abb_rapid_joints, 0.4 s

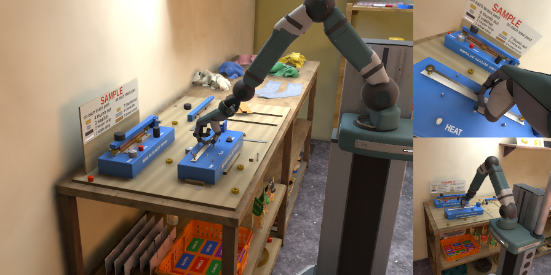R joints 82 33 115 -7 19, 162 -551 81, 20 -3 -98, -13 -99 1, 0, tips 18 37 107, 20 51 107, 6 44 66. Torso joints 642. Base. Camera 1571 -94 701, -88 -28 -37, -31 95 1
MoveAbsJ [82.1,32.6,115.2,-6.8,19.2], vmax, fine, tool0;
g_MoveTo 0.0;
Set_thumb [17.6,36.6,106.9];
Set_index [19.7,51.1,107.4];
Set_middle [6.3,44.5,65.5];
Set_torso [642.2];
Set_base [0.0,0.0,0.0];

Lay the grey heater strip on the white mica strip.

MoveAbsJ [82.1,29.1,115.3,-3.3,19.5], vmax, fine, tool0;
Set_thumb [19.6,41.9,103.9];
Set_index [19.1,49.9,107.6];
Set_middle [6.3,44.6,65.6];
